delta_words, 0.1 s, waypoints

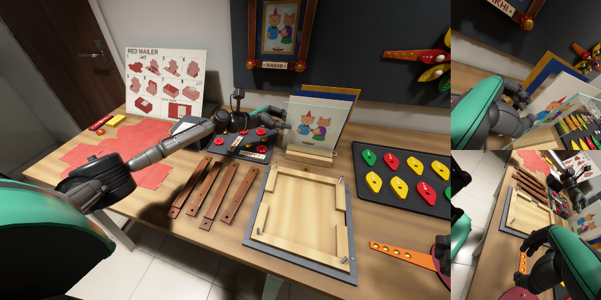R 344 360 86, 0 100 0, -77 0 64, 35, tips 15 22 124, 24 72 125, 7 72 125, -10 40 66, -21 39 60. L 175 371 516, 89 31 -34, -36 2 -93, 10, tips 15 -36 123, 23 -61 125, 6 -61 124, -10 -40 65, -21 -39 59. Base. Head 30 35. Camera 481, -5 67 74, 100 7 0

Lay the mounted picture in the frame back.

R up 1t500499500i500500500m500499500r500500501l500500500 L down 1 tipaway 0 open 5t500504501i501499501m500499501r500500501l500500501 B500500500 E500500
